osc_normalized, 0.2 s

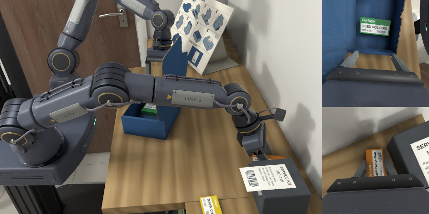R 774 -240 869, 45 -10 -89, -22 -98 0, 51. L 456 129 934, -7 -25 -96, -96 27 0, 100. Base. Camera 562 -882 1507, -10 82 -56, 99 6 -8

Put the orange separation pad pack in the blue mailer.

[-0.116, 0.028, 0.229, 0.000, 0.000, 0.000, 0.11, 0.000, 0.000, 0.000, 0.000, 0.000, 0.000, -0.83, 0.000, 0.000, 0.000]
